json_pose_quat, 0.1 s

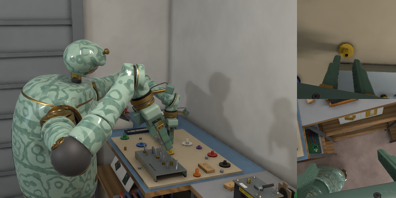R 399 -293 316, 39 14 -91, 34 -94 0, 110. L 471 308 81, 1 0 -100, 18 -98 0, 23. Base. Camera 361 -1271 680, 0 97 -24, 100 0 0
{"right": {"position": [0.399, -0.293, 0.316], "rotation": [0.035, -0.963, -0.169, -0.207], "gripper": 0.110}, "left": {"position": [0.471, 0.308, 0.081], "rotation": [0.001, 0.996, 0.088, 0.003], "gripper": 0.023}, "base": [0.000, 0.000, 0.000]}

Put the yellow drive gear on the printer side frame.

{"left": {"position": [0.473, 0.309, 0.063]}}
